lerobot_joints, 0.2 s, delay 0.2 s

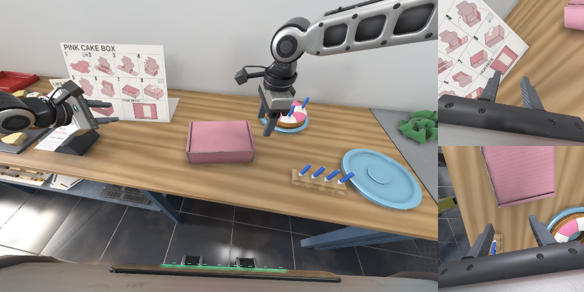R joints 116 29 -121 100 110 -70 -33, 445 -121 171, 0 0 -100, 100 8 0, 66. L joints 87 91 -100 118 64 -28 -31, 478 361 171, 76 -22 -61, -64 -41 -65, 38. Torso joints 461. Base. Head 2 52. Camera 115 2 477, 62 2 -79, 3 -100 0
{"right_j1.pos": 115.7, "right_j2.pos": 29.0, "right_j3.pos": -120.8, "right_j4.pos": 99.9, "right_j5.pos": 110.1, "right_j6.pos": -69.7, "right_j7.pos": -33.1, "right_grip.pos": 60, "left_j1.pos": 86.8, "left_j2.pos": 91.5, "left_j3.pos": -100.4, "left_j4.pos": 118.3, "left_j5.pos": 64.4, "left_j6.pos": -27.6, "left_j7.pos": -31.0, "left_grip.pos": 35, "t1.pos": 461.1, "forward.pos": 0.0, "left.pos": 0.0, "turn_left.pos": 0.0, "pan.pos": 1.9, "tilt.pos": 52.0}

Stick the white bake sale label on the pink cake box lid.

{"right_j1.pos": 119.8, "right_j2.pos": 42.5, "right_j3.pos": -124.2, "right_j4.pos": 99.6, "right_j5.pos": 110.2, "right_j6.pos": -74.5, "right_j7.pos": -46.7, "right_grip.pos": 54, "left_j1.pos": 82.4, "left_j2.pos": 101.9, "left_j3.pos": -99.8, "left_j4.pos": 115.5, "left_j5.pos": 74.7, "left_j6.pos": -17.0, "left_j7.pos": -61.4, "left_grip.pos": 37, "t1.pos": 460.8, "forward.pos": 0.0, "left.pos": 0.0, "turn_left.pos": 0.0, "pan.pos": 1.9, "tilt.pos": 52.0}
